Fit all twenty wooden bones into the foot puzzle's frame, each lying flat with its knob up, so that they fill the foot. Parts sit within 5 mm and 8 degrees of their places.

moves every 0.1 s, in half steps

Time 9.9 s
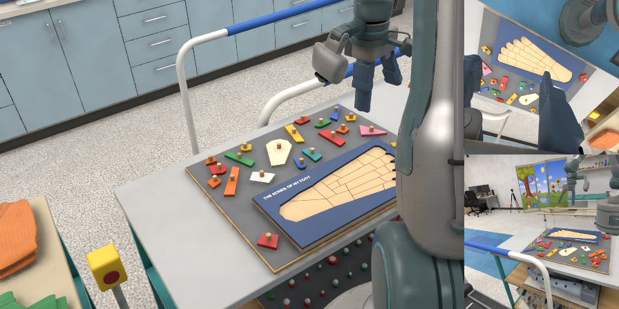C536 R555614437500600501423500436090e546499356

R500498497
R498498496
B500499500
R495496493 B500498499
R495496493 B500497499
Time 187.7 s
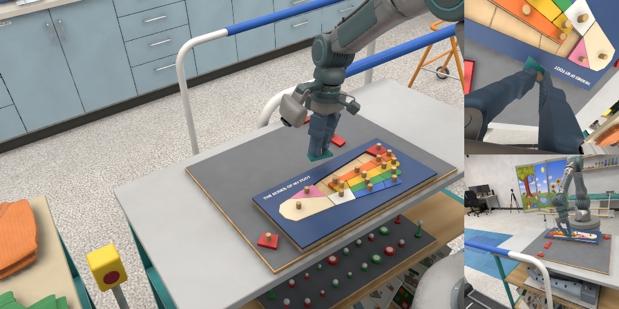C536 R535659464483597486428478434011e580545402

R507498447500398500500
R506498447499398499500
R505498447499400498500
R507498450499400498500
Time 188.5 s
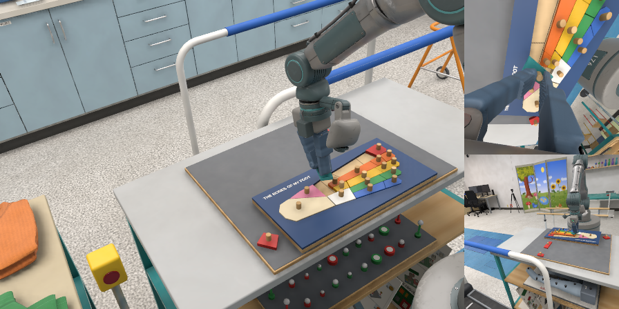C536 R537660444513598482559478422011e575542393

R504500468500430500500
R504504478500452500500
R501508487500470500500
R503514495
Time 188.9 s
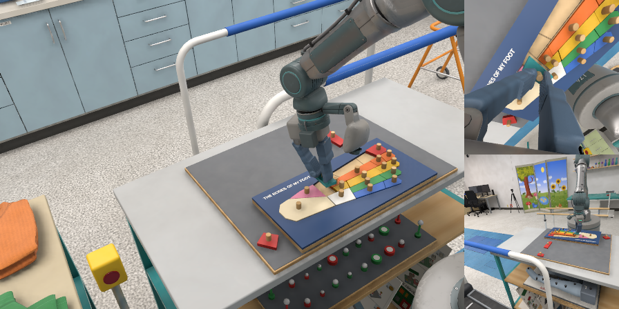C536 R537661440518598488580479444011e574541390

R502518496
R502516499
R500508500500500500500
hold
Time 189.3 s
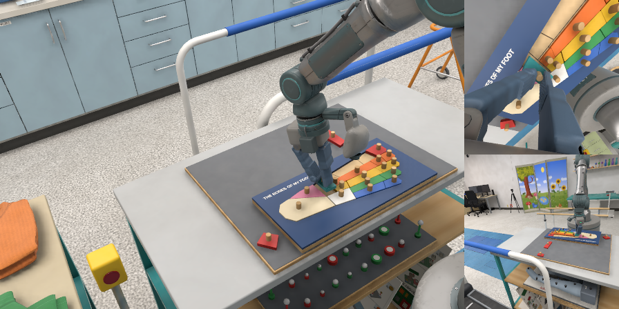C536 R537664440518598487580478445011e573542391

hold
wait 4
R503504498508500504500
R504510499515500506500
R503512498
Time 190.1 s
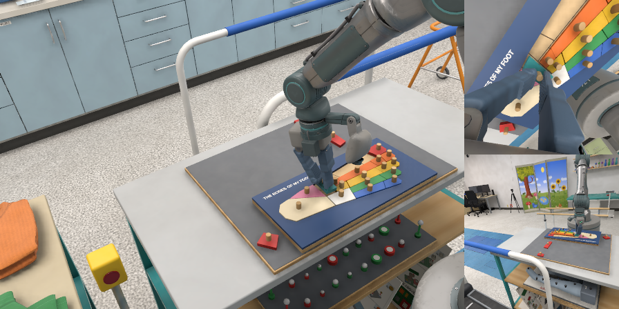C536 R538666440515599493581484443011e574541389

R502512499
R502508499
R503504498
R503502498496500498500
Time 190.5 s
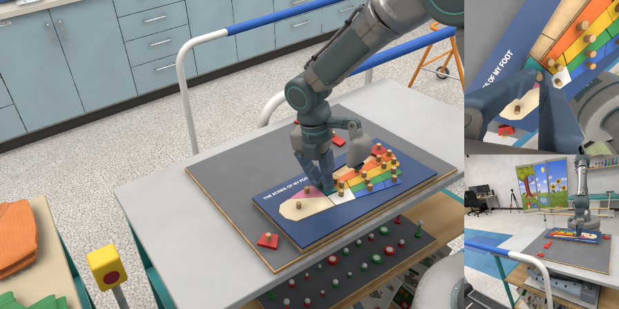C536 R538667440515599494581484443011e573541389

R502506499492500496500
R502508499491500495500
R500506500492500496500
R500502500
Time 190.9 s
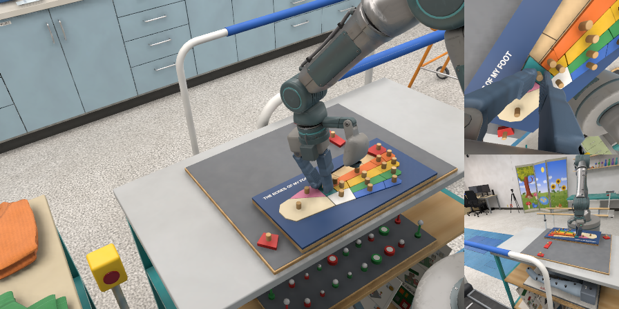C536 R538669440519597488580478445011e571543393

hold
hold
R502500499500500500506
hold
hold
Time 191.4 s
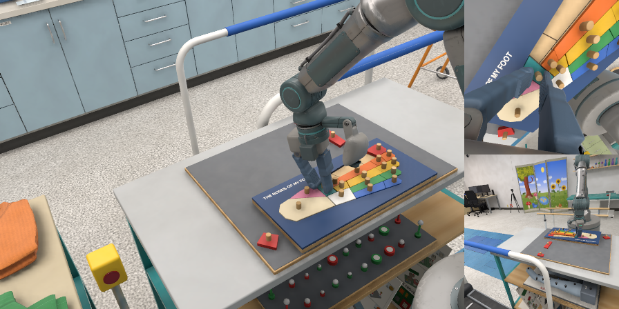C536 R537669440519597487580478445017e570543393

R502498499
R503496498
R505492496
R505482496
R502468499
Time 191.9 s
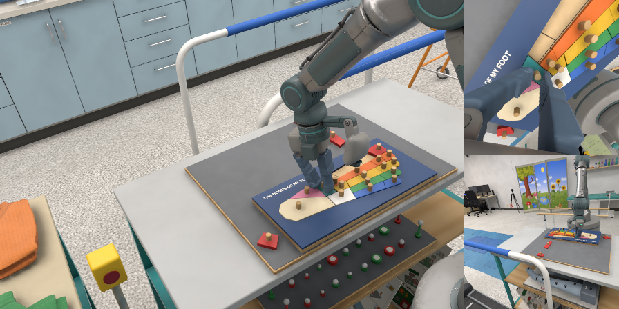C536 R538668439519597487580478445017e571543392

R502460509500498500500
R500460523500496500500
R500472548500492500500
R499484577500488500500
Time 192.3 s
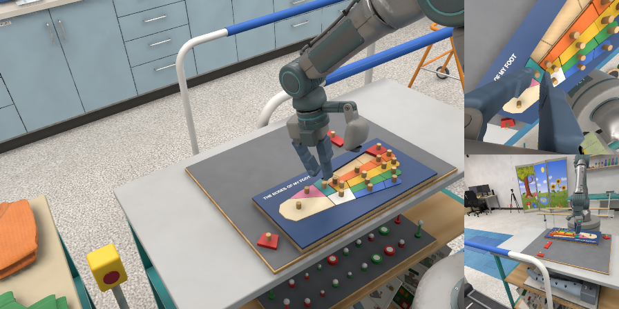C536 R538661442519598488581478446017e573542392

R501496604499484498500
R499498623500480500500
R498500634502480499500
R498498638503478501500
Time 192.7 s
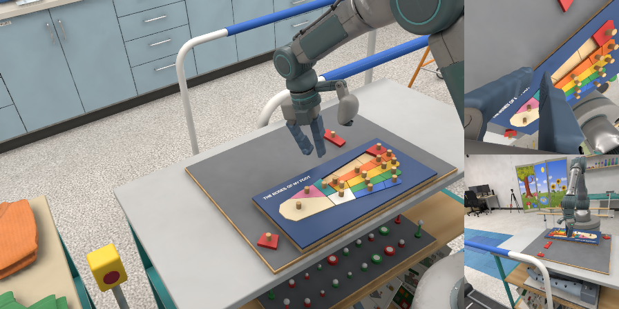C536 R537660468521597490588477458017e569550406

R498498637503478501500
R498498637503478501500
R496498637503478501500
R497500639503478501500
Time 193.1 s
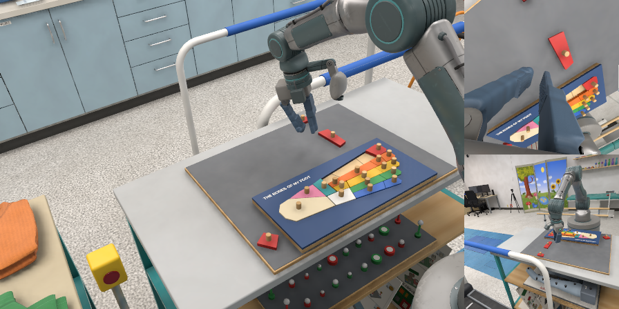C536 R537660495522597493593477471017e565564422

R498500627504480500500
R500500610504484499500
R497502580504488499500
R498510552502492499500
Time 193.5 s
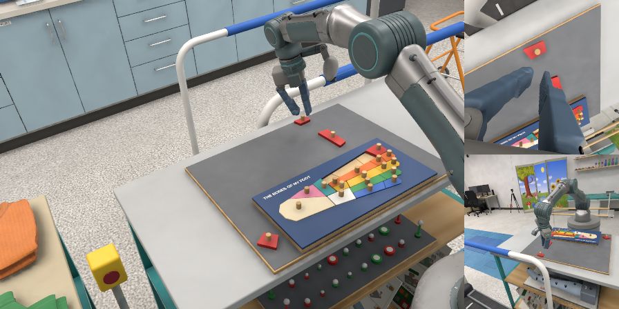C536 R536661518523597496596477482017e563582436

R498514525502494501500
R500510508
R500502500
R500498498
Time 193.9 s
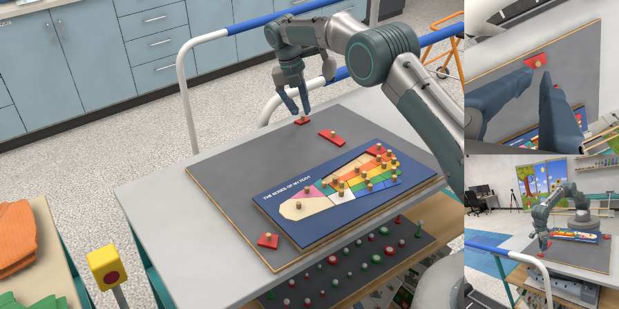C536 R536663521522597497596478484017e562586438

hold
hold
hold
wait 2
R501508506
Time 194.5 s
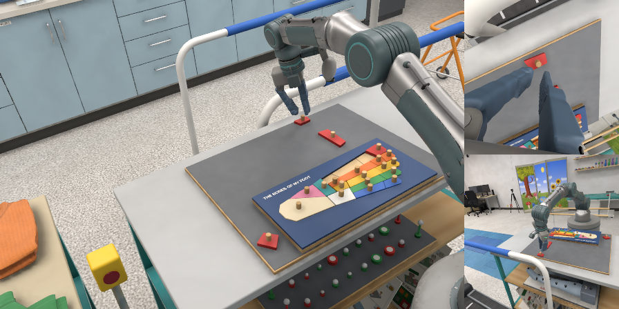C536 R536663521522597497596478484017e562586438

R503518514500502498500
R505528513
R504528507500500500500
R502524501
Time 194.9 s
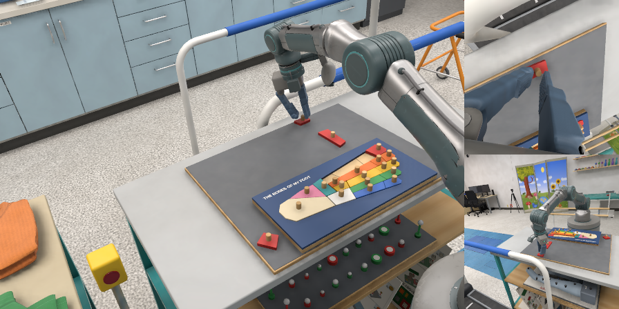C536 R537669524523597497596477484017e562592441

R501520498
R501514498
R500506498500500500493
R500502498
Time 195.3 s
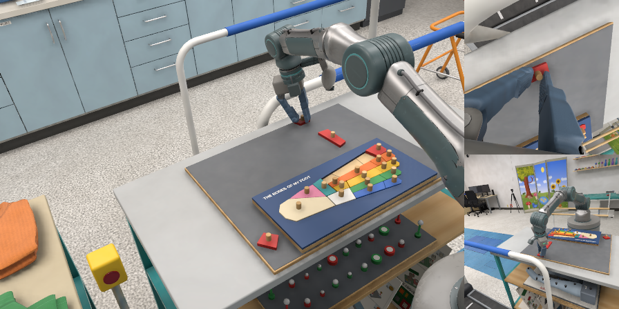C536 R537672524523597497596477484017e562593441

hold
hold
hold
R501492498
R501484498
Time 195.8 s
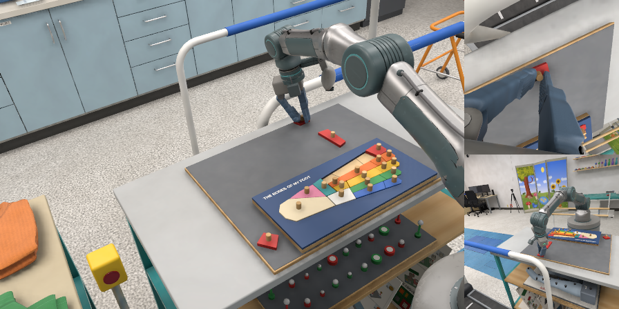C536 R537672524523597497596477484011e562593441

R501470498
R501460496500502500500
R501454487500512500500
R502456475500526500500
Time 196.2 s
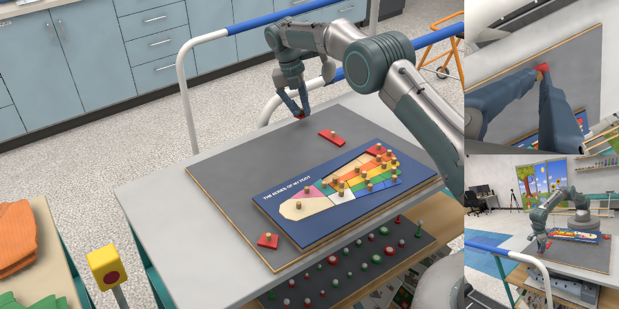C536 R537665524523597496596477481011e562591441

R503462458500546500500
R505470439500564500500
R507482425500580500500
R507490417500592500500
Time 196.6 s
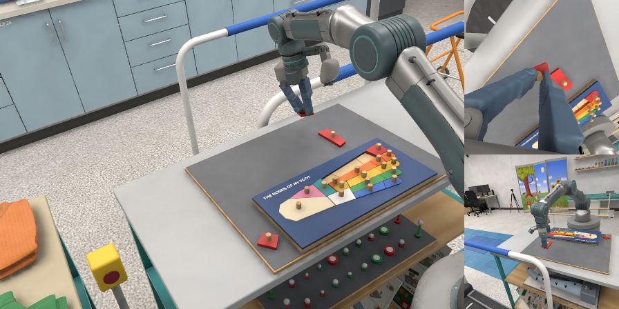C536 R537660515520597489584477451011e565581436

R506496414498598501500
R504498415499600501500
R504498415499598502500
R504496417499598502500
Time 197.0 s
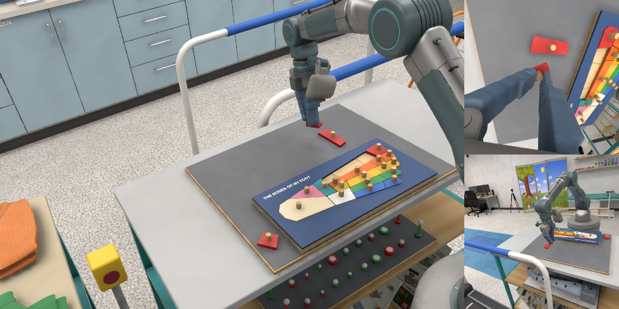C536 R539659499508598480535478409011e570567427

R504496419500598502500
R502496420500598500500
R502496421498598500500
R504496422498598501500
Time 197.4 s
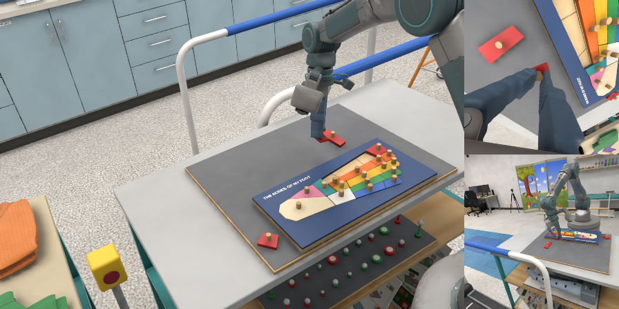C536 R539659481491598480462478410011e577554415

R506496423499600503500
R506496424500598500500
R505496425500598500500
R505498427500596500500
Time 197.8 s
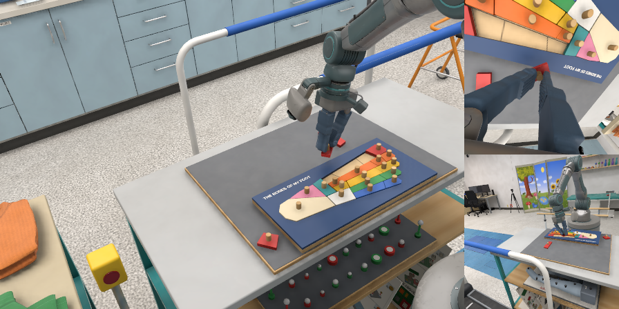C536 R540659466480597490414478455011e583543400

R507498435500586500500
R507498448500570500500
R504504464500548500500
R504508478500528500500
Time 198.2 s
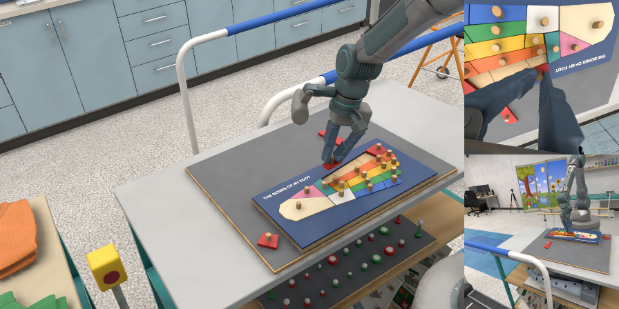C536 R541660455477597501403477502011e586538388

R503516490500512500500
R501518496
R502516498
R500506498
